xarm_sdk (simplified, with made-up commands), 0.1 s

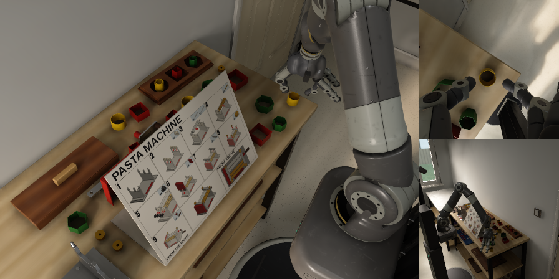R 352 -406 66, 3 -16 -99, -92 -39 3, 51, tips 0 -38 176, 30 124 157, 0 36 179, -30 125 157. Base. Camera 199 518 915, 27 -55 -79, -86 -50 5
arm.set_servo_cartesian([351.6, -406.3, 66.2, 178.1, -9.2, -66.9])
arm.set_gripper_position(285)
arm.move_thumb(0.0, -38.0, 176.2)
arm.move_index(30.3, 124.3, 157.2)
arm.move_middle(0.0, 36.4, 178.5)
arm.move_ring(-30.3, 124.7, 157.0)
base.move(0.0, 0.0, 0.0)

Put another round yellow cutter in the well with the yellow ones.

arm.set_servo_cartesian([352.6, -407.4, 62.1, 178.1, -9.2, -66.9])
arm.set_gripper_position(288)
arm.move_thumb(0.0, -38.8, 176.1)
arm.move_index(30.3, 123.9, 157.0)
arm.move_middle(0.0, 36.5, 178.5)
arm.move_ring(-30.3, 124.8, 156.9)
base.move(0.1, 0.0, 0.0)
